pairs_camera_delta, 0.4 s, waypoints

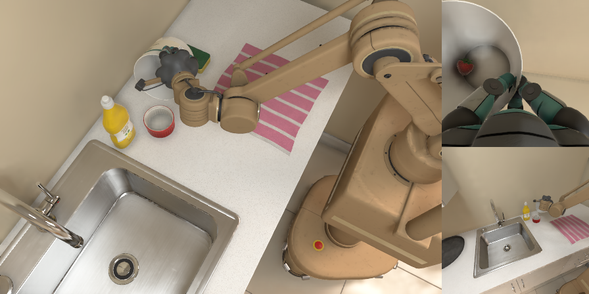R -134 -244 999, -35 -70 63, 40 -71 -57, 0, tips 0 -13 120, 7 4 118, -7 4 119. Camera 1941, 0 -42 -91

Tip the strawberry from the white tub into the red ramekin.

position x=-1 y=+7 z=-5 rotation rx=+3.5 ry=+1.1 rz=+0.0 grip=+17 thumb thumb_x=+0 thumb_y=+25 thumb_z=-22 index index_x=-26 index_y=-15 index_z=-32 middle middle_x=+26 middle_y=-15 middle_z=-33
